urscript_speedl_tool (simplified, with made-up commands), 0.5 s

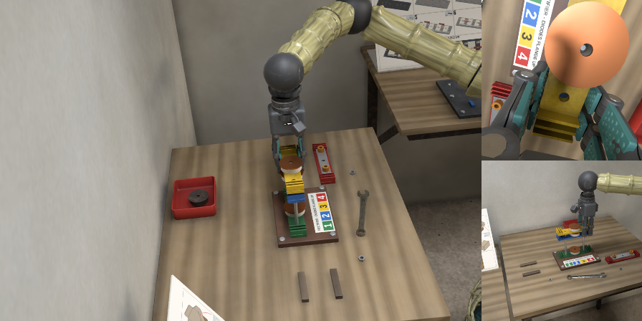R 29 814 1177, -1 100 -3, -100 -1 -4, 38. Camera 951, -6 56 83, 99 11 0

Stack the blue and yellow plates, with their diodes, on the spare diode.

speedl(in_tool([0.000, 0.000, 0.018, 0.00, 0.00, 0.00]), a=5)
rq_move(192)
